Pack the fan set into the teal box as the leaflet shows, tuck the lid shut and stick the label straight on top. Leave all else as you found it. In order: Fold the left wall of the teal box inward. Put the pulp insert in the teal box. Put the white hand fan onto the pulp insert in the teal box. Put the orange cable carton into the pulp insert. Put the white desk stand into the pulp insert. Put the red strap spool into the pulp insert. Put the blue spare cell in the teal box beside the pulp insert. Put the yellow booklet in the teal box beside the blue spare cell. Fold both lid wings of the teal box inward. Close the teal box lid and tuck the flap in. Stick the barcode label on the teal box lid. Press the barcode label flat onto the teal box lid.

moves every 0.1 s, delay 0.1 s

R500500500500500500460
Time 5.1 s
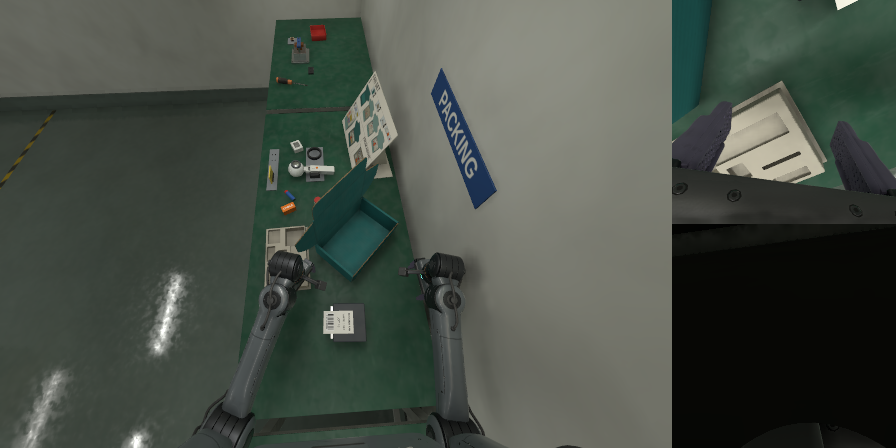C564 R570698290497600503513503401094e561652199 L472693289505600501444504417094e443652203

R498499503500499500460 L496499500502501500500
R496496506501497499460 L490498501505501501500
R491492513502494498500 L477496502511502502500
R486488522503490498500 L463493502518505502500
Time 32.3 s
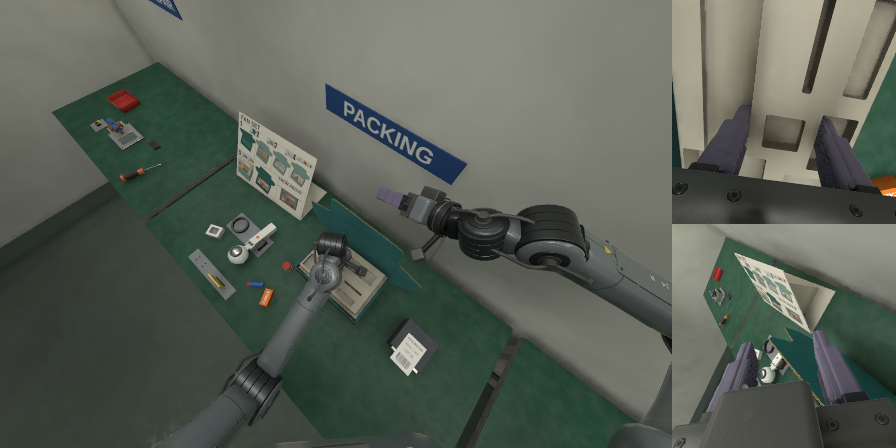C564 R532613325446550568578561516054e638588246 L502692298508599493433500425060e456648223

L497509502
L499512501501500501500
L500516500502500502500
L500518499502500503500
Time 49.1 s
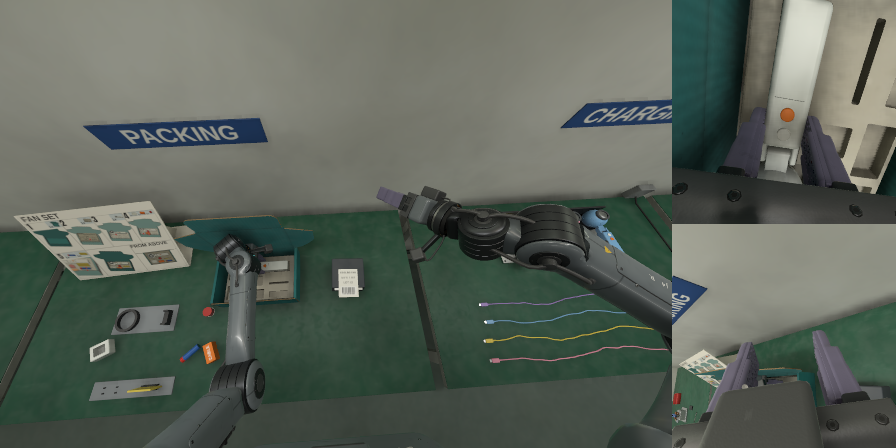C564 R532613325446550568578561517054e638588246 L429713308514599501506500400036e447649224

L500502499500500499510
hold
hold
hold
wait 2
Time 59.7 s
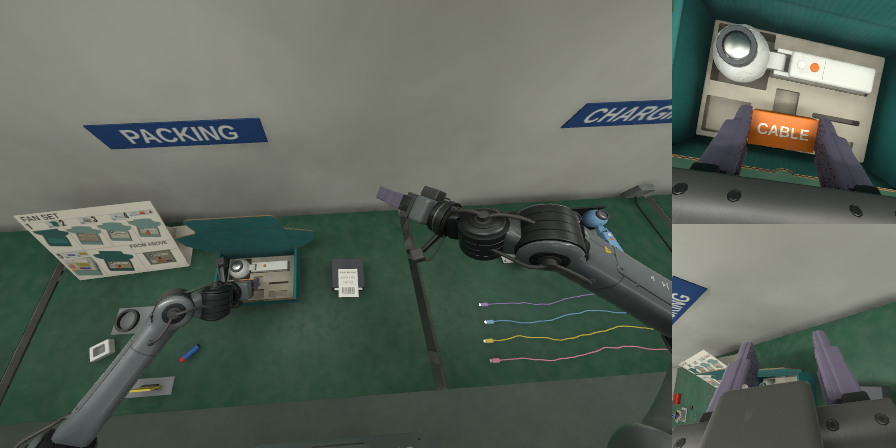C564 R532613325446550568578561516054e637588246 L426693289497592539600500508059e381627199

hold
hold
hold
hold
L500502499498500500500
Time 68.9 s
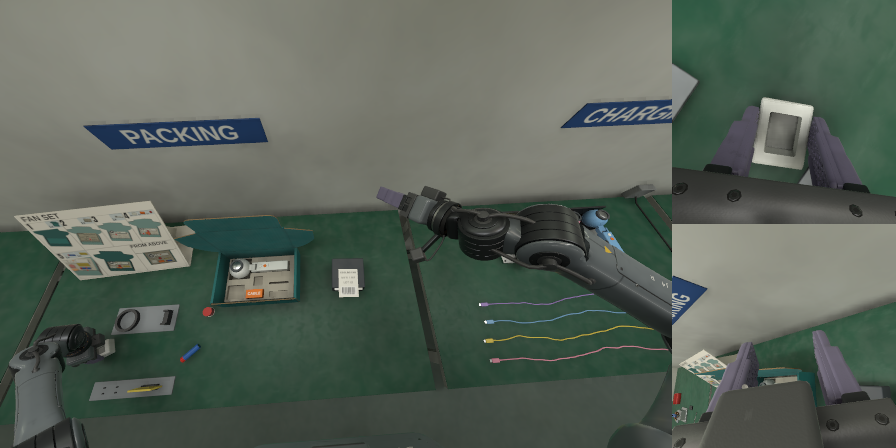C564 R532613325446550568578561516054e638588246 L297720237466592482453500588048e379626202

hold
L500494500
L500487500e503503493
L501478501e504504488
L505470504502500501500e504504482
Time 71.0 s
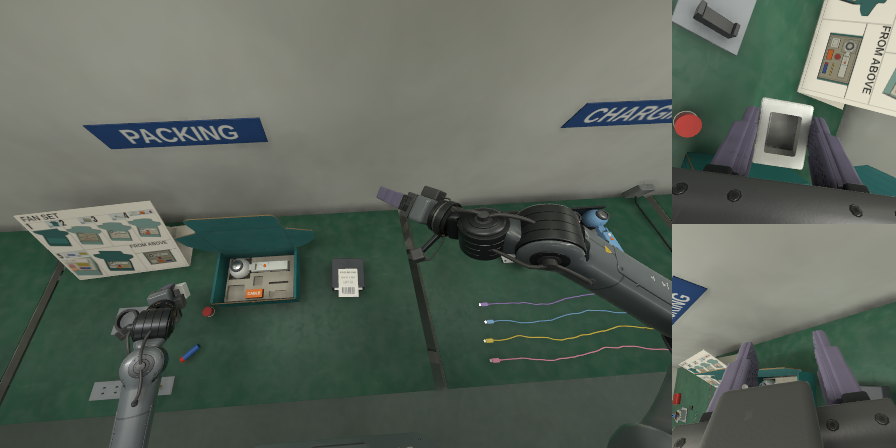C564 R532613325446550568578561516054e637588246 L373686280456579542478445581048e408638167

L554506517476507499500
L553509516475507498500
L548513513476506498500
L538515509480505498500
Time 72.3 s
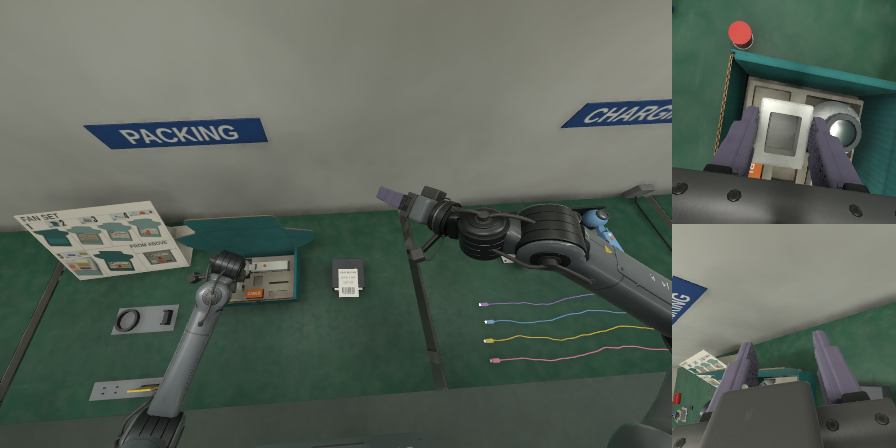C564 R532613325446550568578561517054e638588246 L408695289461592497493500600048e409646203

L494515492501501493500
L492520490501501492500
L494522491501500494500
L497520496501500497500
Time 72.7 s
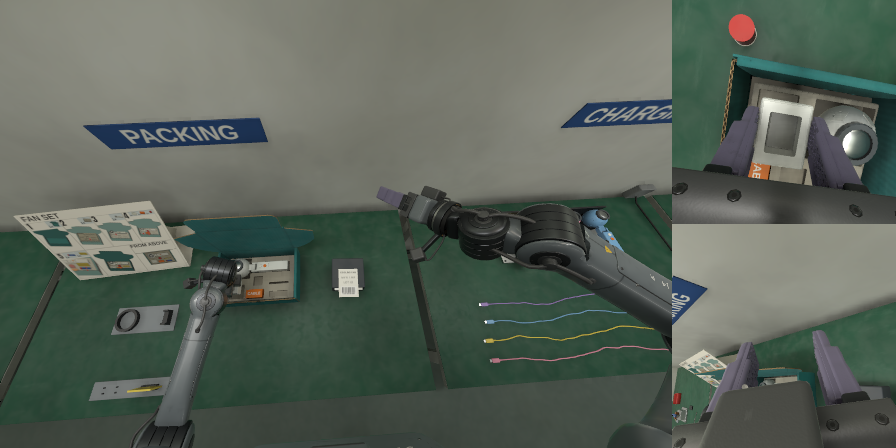C564 R532613325446550568578561516054e638588246 L406702286470595498494500600048e416648197

L499516499
L499511500
L499507500
L499504500
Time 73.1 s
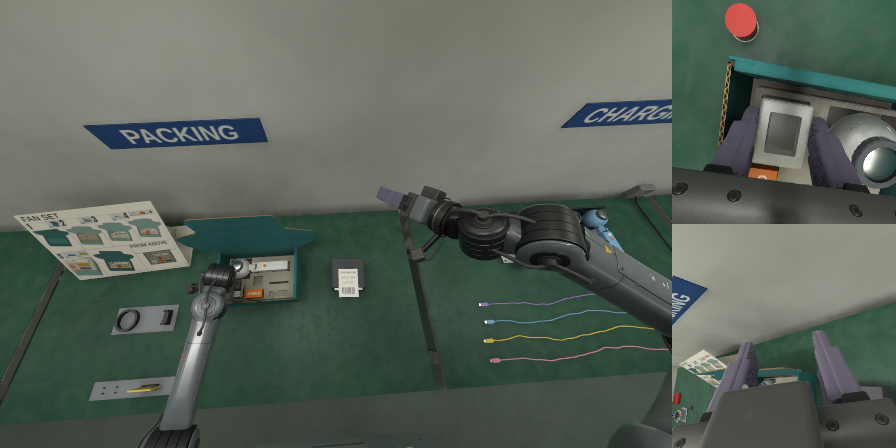C564 R532613325446550568578561516054e637588246 L405709285473596498494500600048e417649195

L499502500500500502500
L500502500499500505500
L501503500499500508500
L501504500499500508500
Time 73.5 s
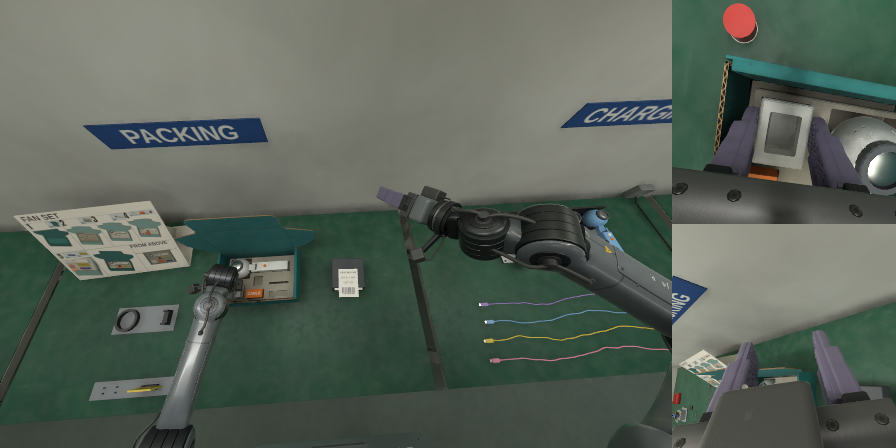C564 R532613325446550568578561516054e637588246 L405711285469595498494500600048e414648196

L501506500500500505500
L501507500500500502500
hold
hold
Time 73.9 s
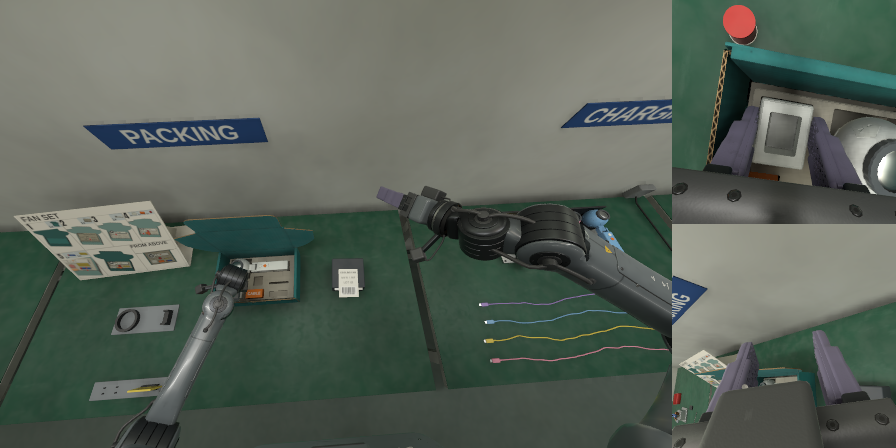C564 R532613325446550568578561516054e638588246 L405713285461592497494500600048e407646199

hold
L500502500500500500510
L500502500500500500505
hold
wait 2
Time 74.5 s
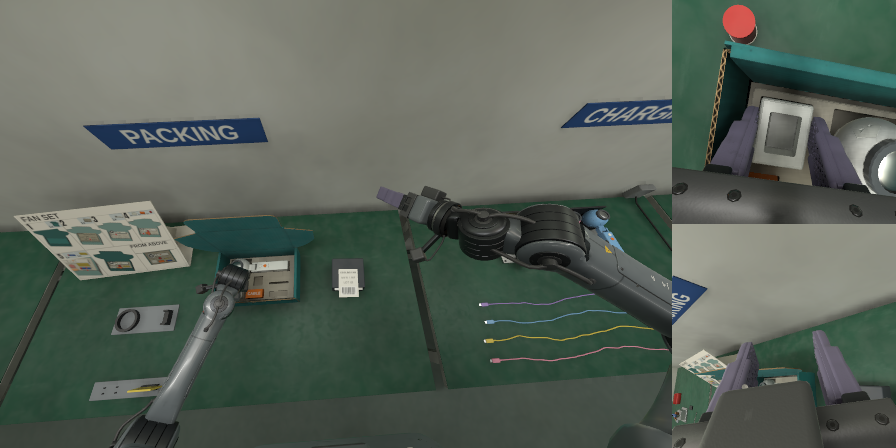C564 R532613325446550568578561517054e638588246 L405713285461592497494500600048e407645199

hold
L500500500
L500496500
L500489500
L500479500
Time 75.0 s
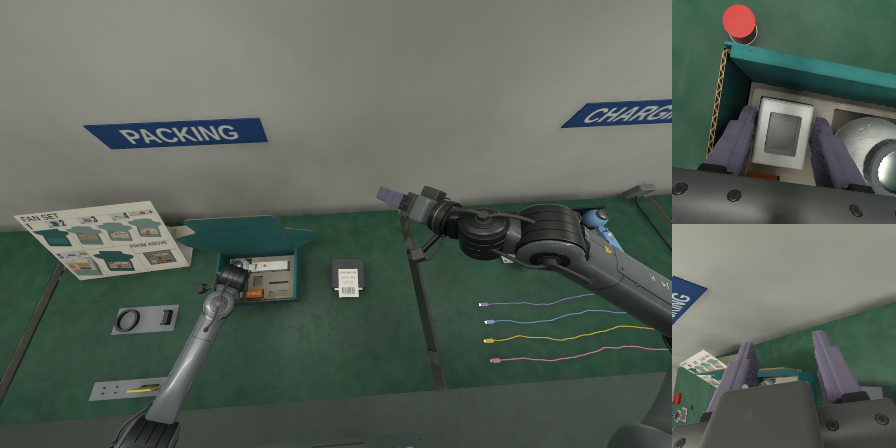C564 R532613325446550568578561516054e637588246 L405713285461592497494500600053e407646199

L500471500500501500500
L497465498500504500500
L493461496501508500500e495496487
L486462493503517501500e491493475
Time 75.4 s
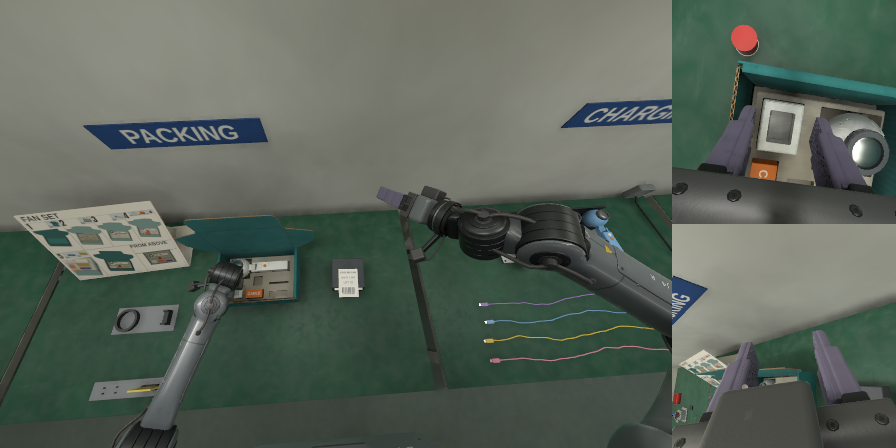C564 R532613325446550568578561517054e637588246 L405700285461592499496500600053e407645197

L480467490504525503504e493491463
L478473487504528504500e497490457
L478477488504529506500e502488456
L479480488504528508500
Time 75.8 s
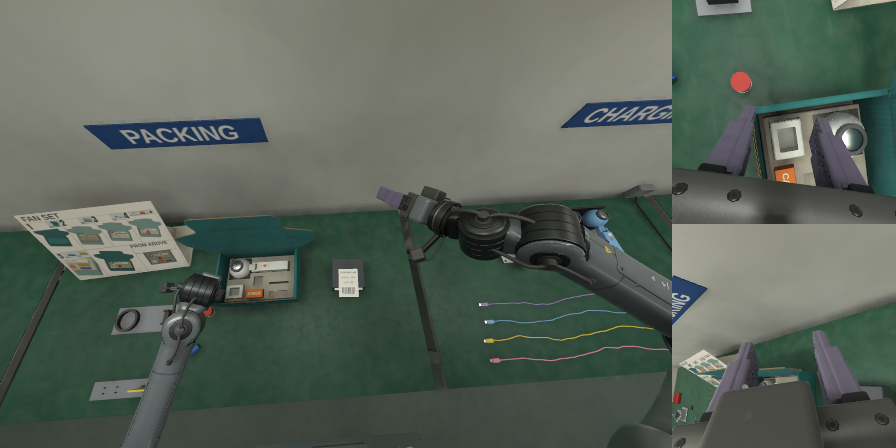C564 R532613325446550568578561517054e638588246 L397685280461590517530495595057e405642182

L481482487504528508500
L483486486503528509500e515488460
L488491484501528509500e511486465
L494500483498528508500e499481470
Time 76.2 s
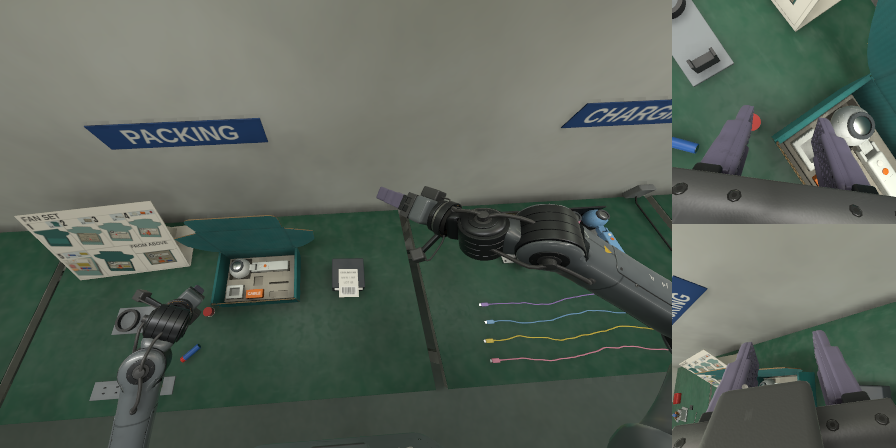C564 R532613325446550568578561517054e638588246 L388678275462584539568497573057e410637163

L500510481495527507500e487475474
L503518481494527507500e481473478
L503524482493527506500e480475483
L501528486493524503500e481482495
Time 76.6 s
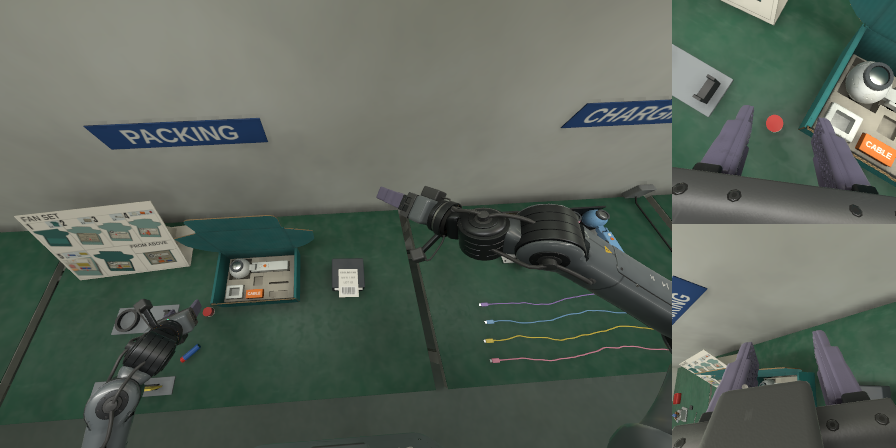C564 R532613325446550568578561516054e638588246 L388681266472583548592510538057e406626152

L499529492493519500500
L498524498495511498500
L498516501497505498500
L499508501
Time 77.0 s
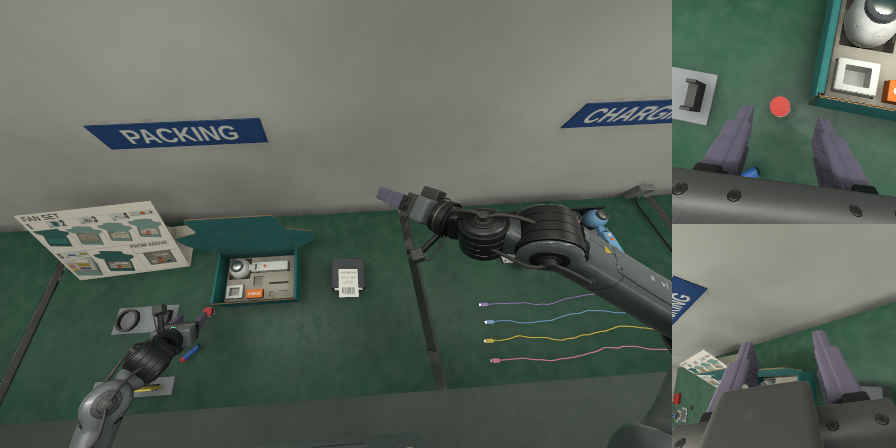C564 R532613325446550568578561517054e638588246 L387693262484587547599513509057e398621152

L499502500499500500500
hold
hold
L499505502499500498500
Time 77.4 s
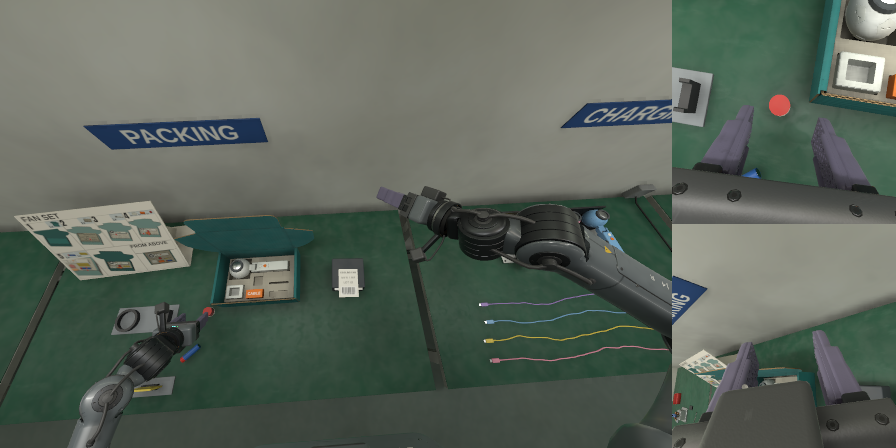C564 R532613325446550568578561516054e638588246 L387695263485588545599513507057e397622153

L498512504497500497500
L495521508494500495500
L492530510492499493500e490515532
L492533510492499493500e493516533
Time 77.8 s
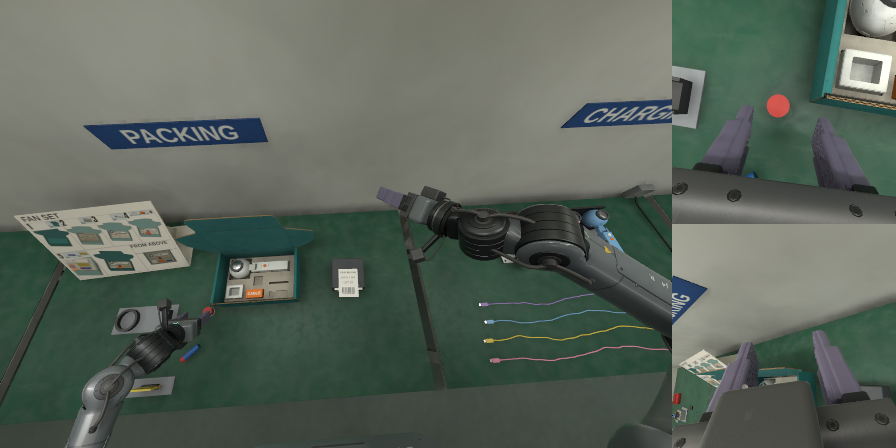C564 R532613325446550568578561516054e637588246 L386700264490591541599509506057e394624159

L495532509493500494500e494514530
L496528507495500496500e497510523
L497523505e501507515
L499518503499500499500e502505508
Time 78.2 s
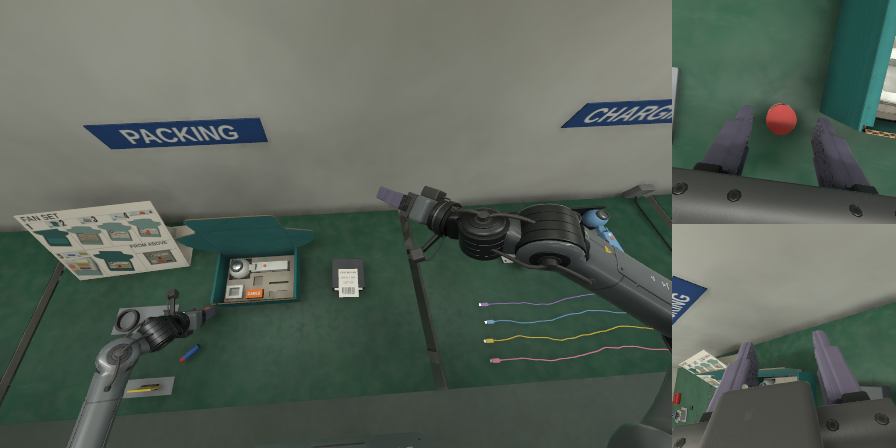C564 R532613325446550568578561516054e638588246 L383714269498595532600500507057e392630172

L500513501e502504505
L500506501
hold
hold
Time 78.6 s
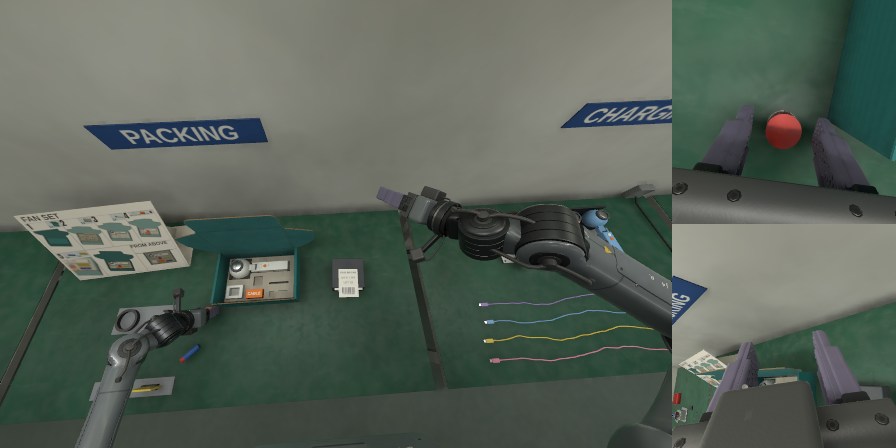C564 R532613325446550568578561516054e638588246 L383720270499595531600499507057e393632175

L500500500500500500496
hold
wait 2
L500500500500500500496
L500500500500500500496
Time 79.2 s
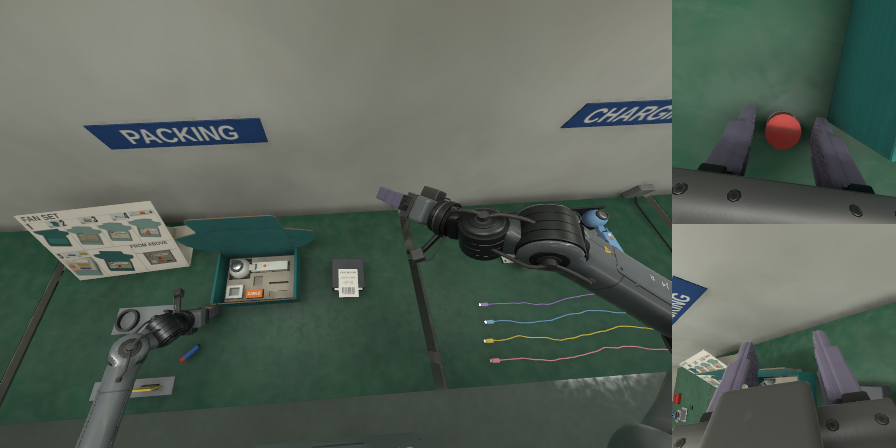C564 R532613325446550568578561517054e638588246 L383720270499595531600499507053e393632175

L500500500500500500496
L500500500500500500496
L500500500500500500496
L500500500500500500496
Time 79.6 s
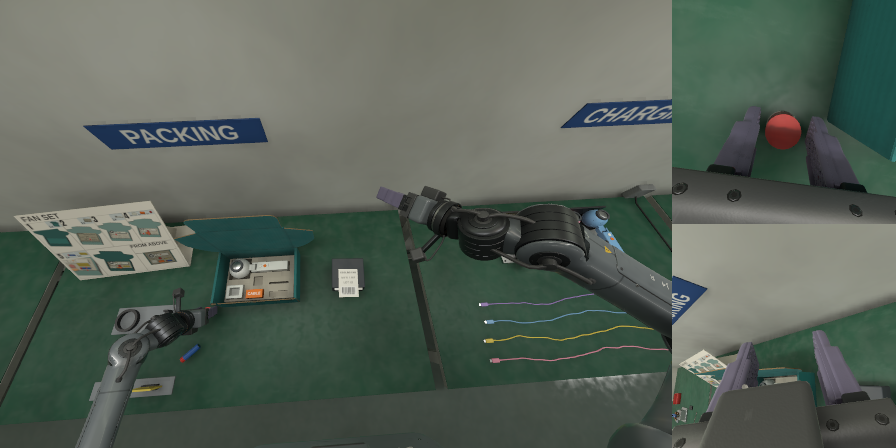C564 R532613325446550568578561517054e638588246 L383720270499595531600499507045e393632175

L500500500500500500496
L500500499500500500496
L500500499500500500496
L500500500500500500496
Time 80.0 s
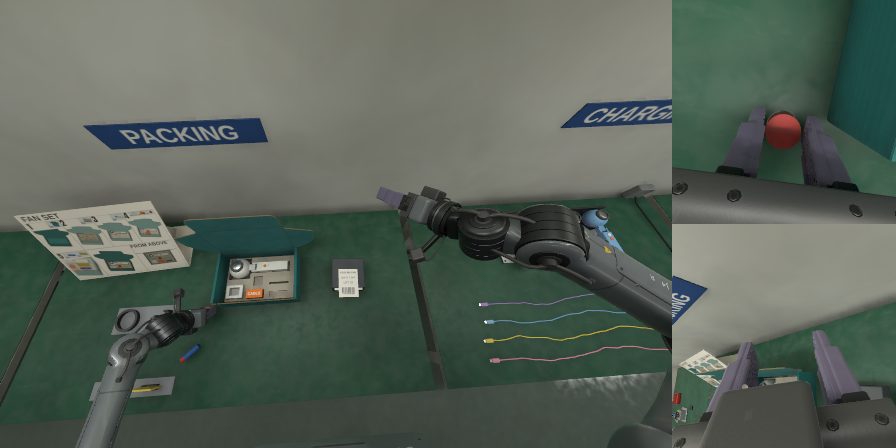C564 R532613325446550568578561517054e638588246 L383720269499595531600499507037e393632175

L500500501500500500496
L500500500500500500496
hold
L500500500500500500496
hold
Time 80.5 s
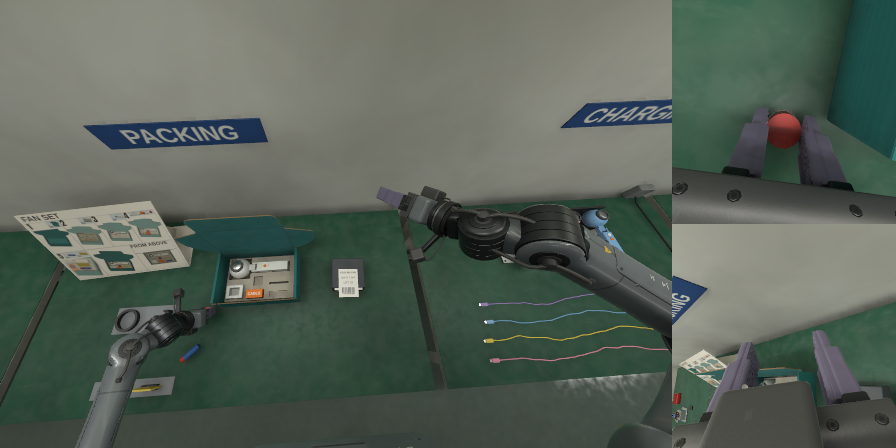C564 R532613325446550568578561517054e638588246 L383720269499595531600499507031e393632175

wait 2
L500495500
L500488500
L500477500
L499467502501499500500e496495496
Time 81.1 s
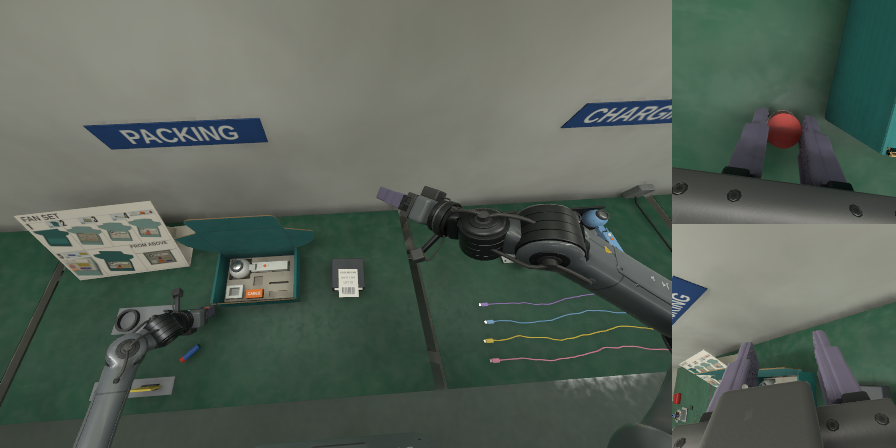C564 R532613325446550568578561517054e637588246 L383718269499595531600499507031e392631174

L497457508503497503500e497495494
L497450516506495507500e497496495
L502451528510493512500e502501498
L510459538512491515500e506506503
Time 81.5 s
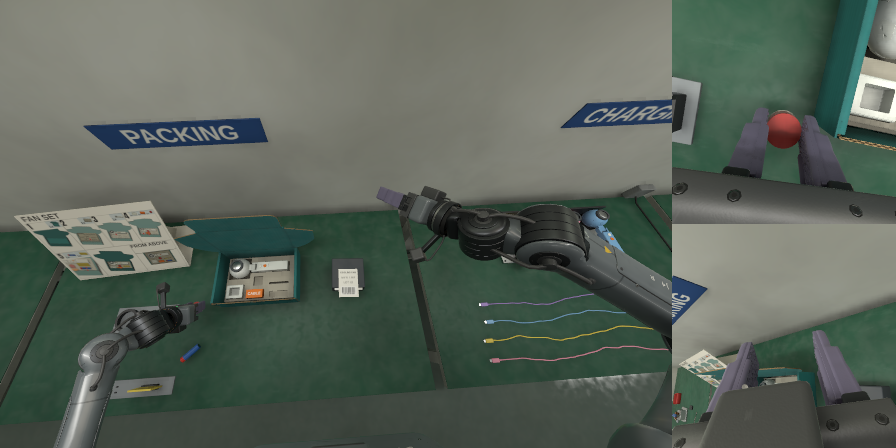C564 R532613325446550568578561517054e638588246 L382699273492593536599504511031e390629172

L525471541509492513500e503509514
L537480538505495510500e496507527
L545489532500499504500e508517533
L549497526496502498500e532531534
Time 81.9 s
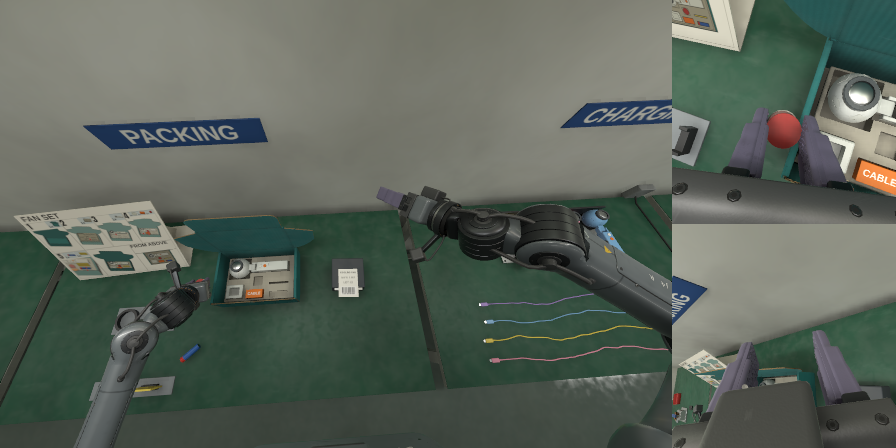C564 R532613325446550568578561516054e637588246 L392685290470584545595521523031e391633179

L549503519494505493500e556539532
L545507512493506490500e574537531
L541510508492506488500e584530530
L538518503492506488500e573517525
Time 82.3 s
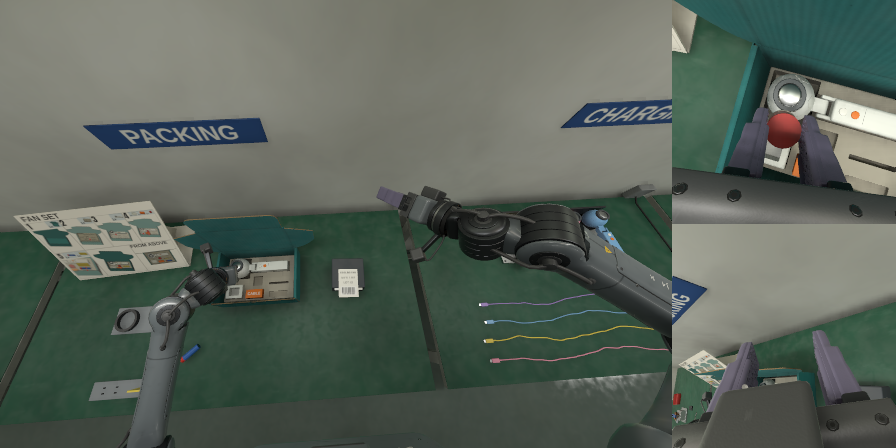C564 R532613325446550568578561516054e637588246 L413685299480590539598515516031e413647193

L533525499493506489500
L519522496495504493500
L507515497498502497500
L501507499
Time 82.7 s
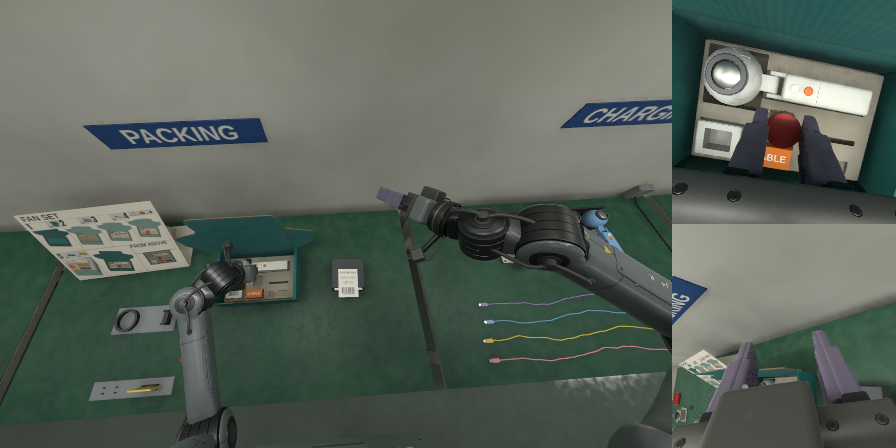C564 R532613325446550568578561516054e637588246 L426694299497595531600500507031e435652200

L499502499
hold
hold
L499503499498500500500
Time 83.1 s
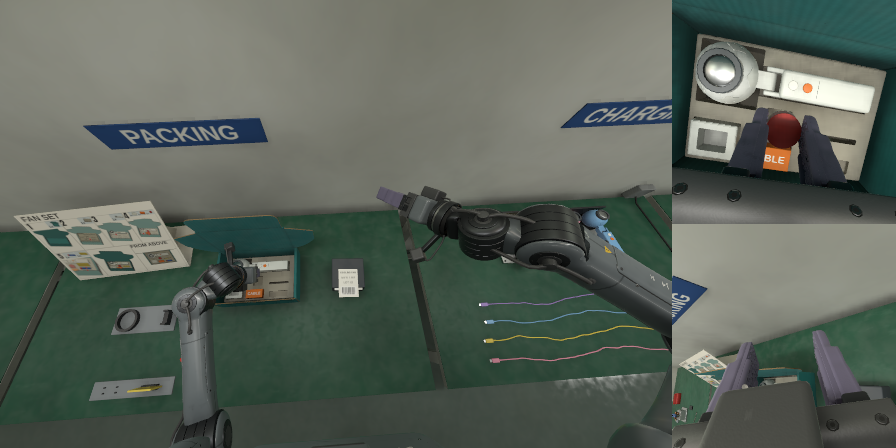C564 R532613325446550568578561517054e637588246 L427696298498595531600500507031e432652199

L500506499495500500500
L500511498492500499500
L500517497489500499500
L500521497489500500500
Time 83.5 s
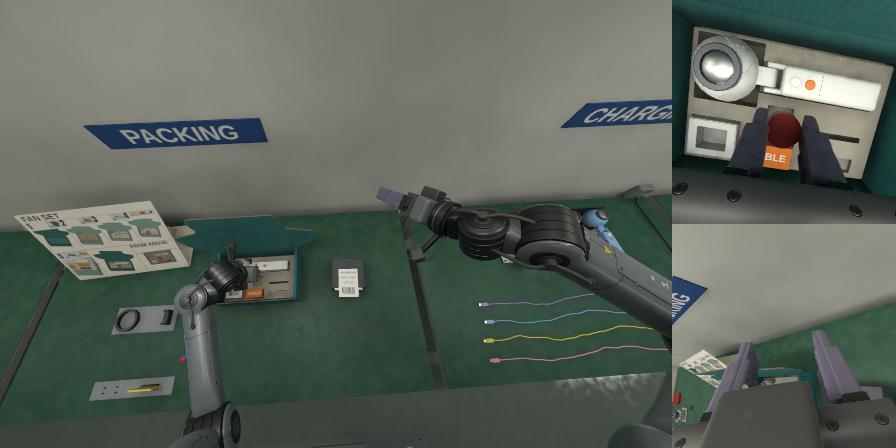C564 R532613325446550568578561516054e638588246 L427699298499597524600499506031e438652204

L500521498492500500500
L499518498
L500514499
L500510500500500500500
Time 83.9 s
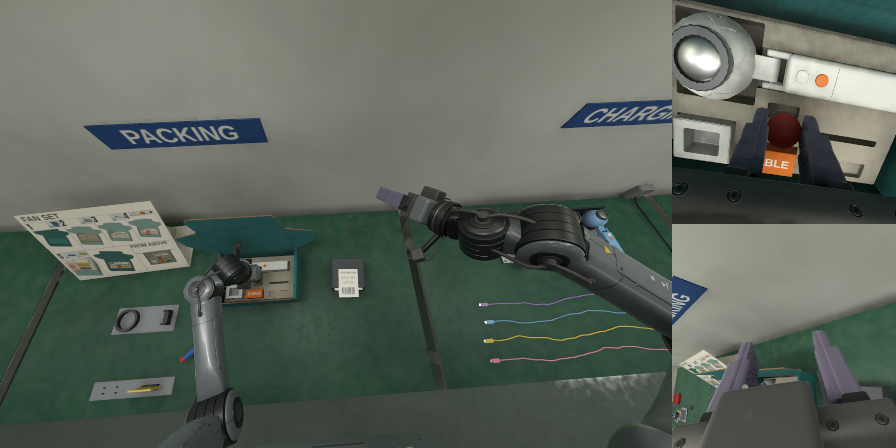C564 R532613325446550568578561517054e638588246 L427708297499599512600500506031e435652209

L499506501
L499503502503500500500
L500502501507500500500
L500503499511500501500
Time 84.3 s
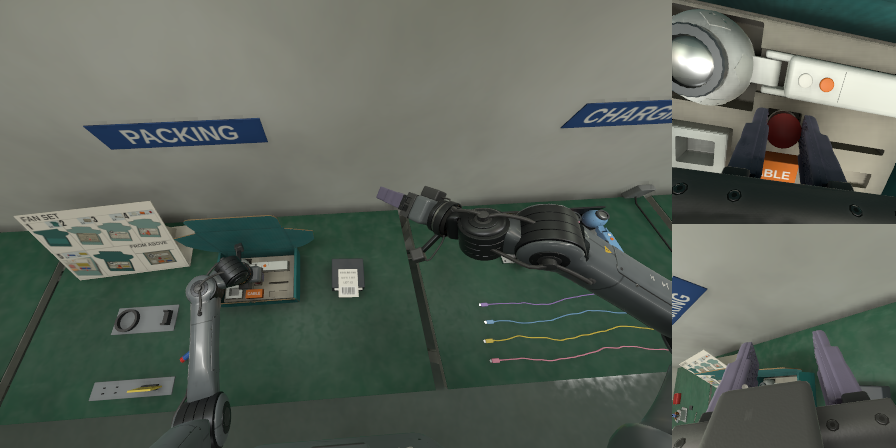C564 R532613325446550568578561517054e637588246 L426711297499599514600500506031e429651207

L500504498513500501500
L501505497510500500500
L501505498505500500500
L501503499502500500500
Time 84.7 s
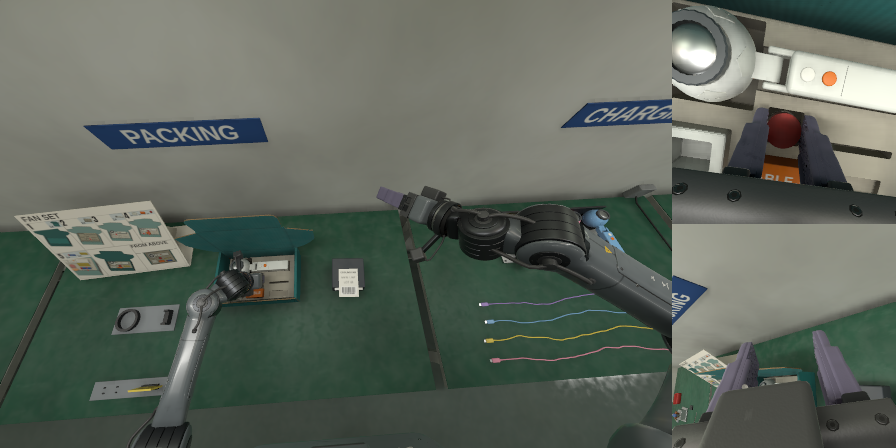C564 R532613325446550568578561516054e638588246 L426713296498596529600500507031e413647196

hold
hold
L500501500500500500510
L500501500500500500507
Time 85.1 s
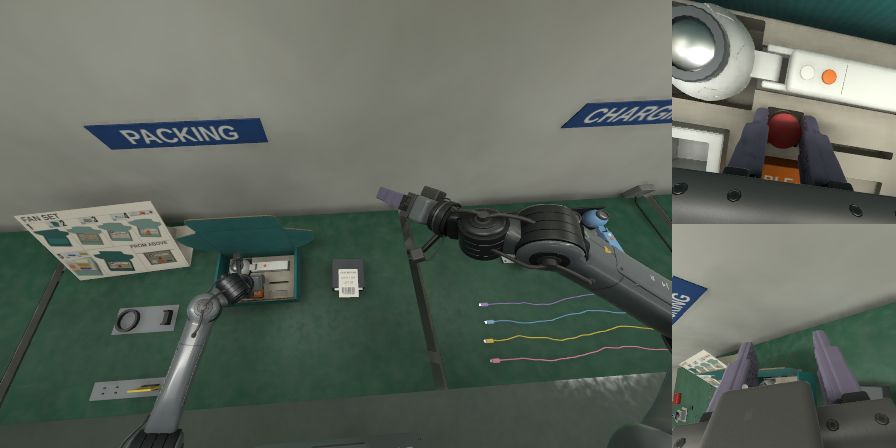C564 R532613325446550568578561517054e638588246 L427714296498595531600500507031e411647195

hold
hold
L501500500
L501495500
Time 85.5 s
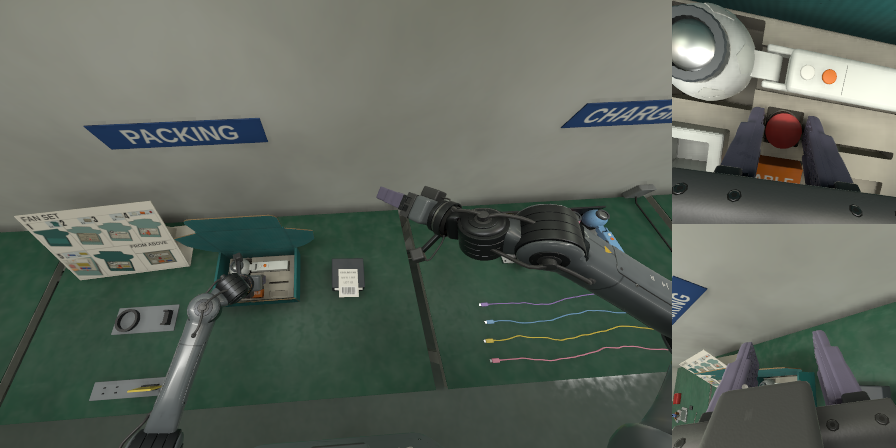C564 R532613325446550568578561516054e638588246 L427714296498595531600500507038e411647195

L501488500e511504500
L500478501
L499470500
L493464498503496500500
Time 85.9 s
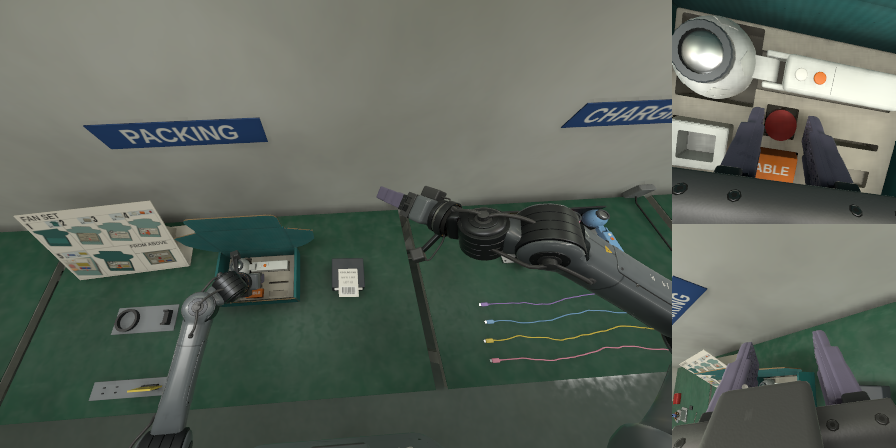C564 R532613325446550568578561516054e637588246 L427706296498595531600500507038e415648194

L486462496506490499500
L475470491509482498500e505497473
L467479488513476496505e478486455
L463485485515474495500e469479449
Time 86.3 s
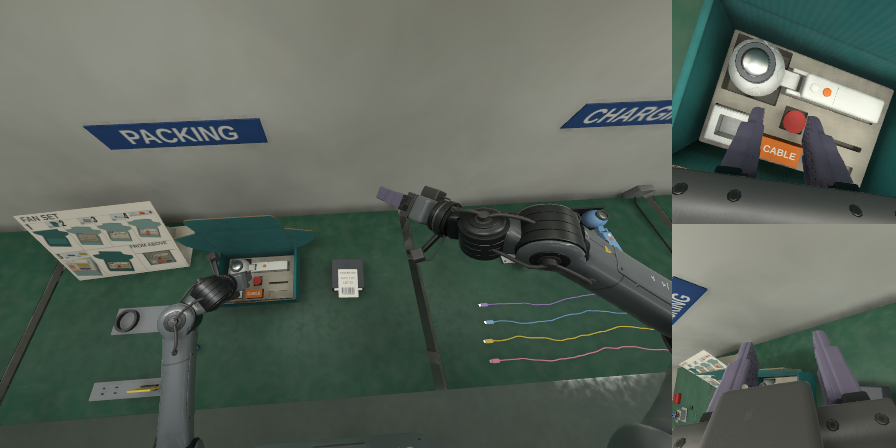C564 R532613325446550568578561517054e637588245 L419692294493591541596495527038e422649189

L462487485516474494500e480479452
L463489484516474492500e498483458
L462490483514474491500e513488466
L462489481512474490500e522493475
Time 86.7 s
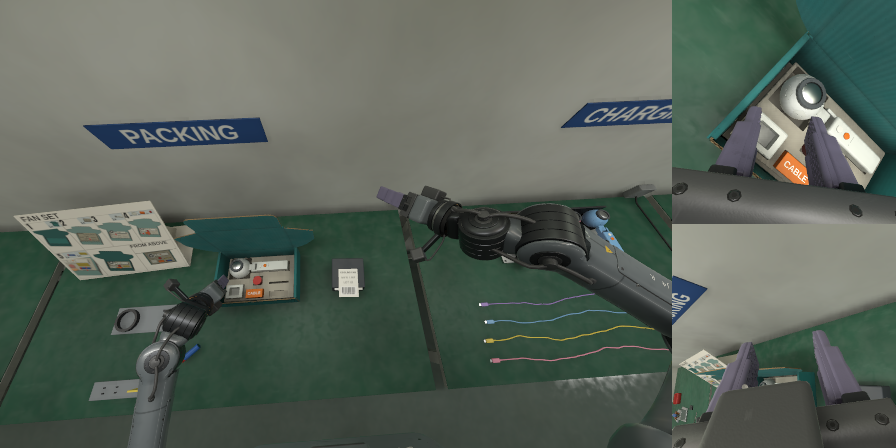C564 R532613325446550568578561517054e638588246 L402686286483581556577475559043e415641168

L462488479510473488500
L463487475507472488500
L465486473503472488500
L471489470499472488500
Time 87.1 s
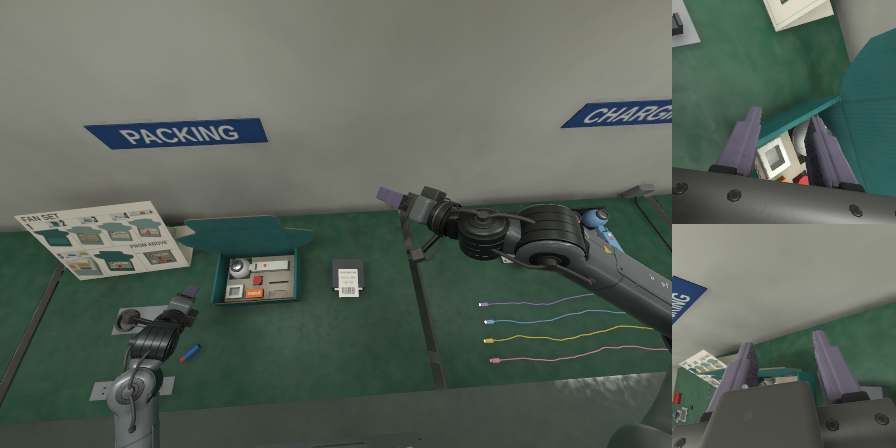C564 R532613325446550568578561517054e638588246 L385681276473578557540455580043e425640160

L476492469496472488500
L484498466493472490500
L491503464492471493500
L499512462493471495500e501494486
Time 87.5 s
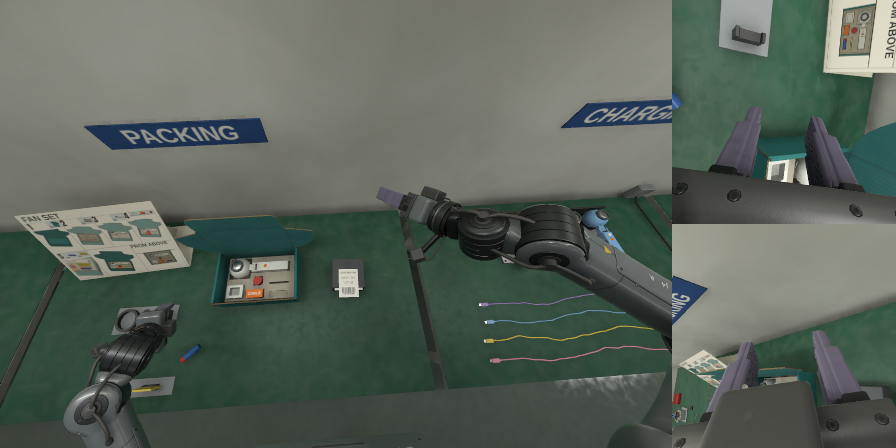C564 R532613325446550568578561517054e638588245 L376678261465585538495458590043e433644166

L504519461493471497500e469474457
L507526461494472499500
L512533463495474499500
L510537466494478497500
